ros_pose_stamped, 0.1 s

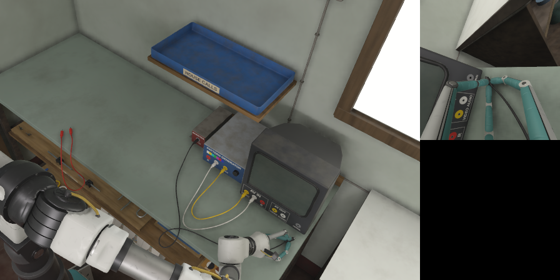R 589 -609 11, 76 -41 -51, -45 24 -86, 8, tips 0 -10 198, 10 2 198, -9 2 198. Base. Camera -183 -690 1283, 58 34 -74, 57 -81 8
pose: {position: {x: 0.5894, y: -0.6085, z: 0.0108}, orientation: {x: -0.446, y: 0.745, z: -0.426, w: 0.256}}
gripper: {position: 0.0077}
thumb: {thumb_x: 0.0000, thumb_y: -0.0104, thumb_z: 0.1977}
index: {index_x: 0.0104, index_y: 0.0021, index_z: 0.1977}
middle: {middle_x: -0.0095, middle_y: 0.0020, middle_z: 0.1978}
base: {forward: 0.0000, left: 0.0000, turn_left: 0.000}

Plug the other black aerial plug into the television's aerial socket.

pose: {position: {x: 0.5891, y: -0.6087, z: 0.0108}, orientation: {x: -0.446, y: 0.745, z: -0.425, w: 0.255}}
gripper: {position: 0.0036}
thumb: {thumb_x: 0.0000, thumb_y: -0.0094, thumb_z: 0.1977}
index: {index_x: 0.0069, index_y: 0.0039, index_z: 0.1968}
middle: {middle_x: -0.0055, middle_y: 0.0032, middle_z: 0.1971}
base: {forward: 0.0000, left: 0.0001, turn_left: 0.000}
